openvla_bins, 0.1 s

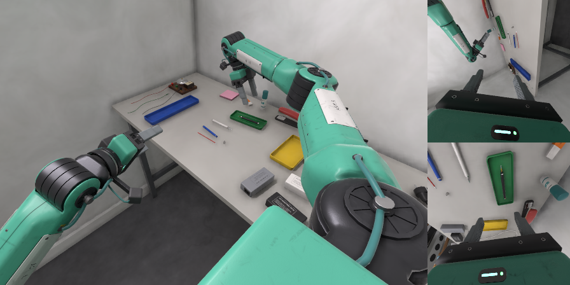R 146 -183 869, 35 84 41, 57 -54 61, 70. L -162 -7 541, 41 -38 83, -61 56 56, 70. Camera 572, 0 -75 -66

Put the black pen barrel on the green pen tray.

done
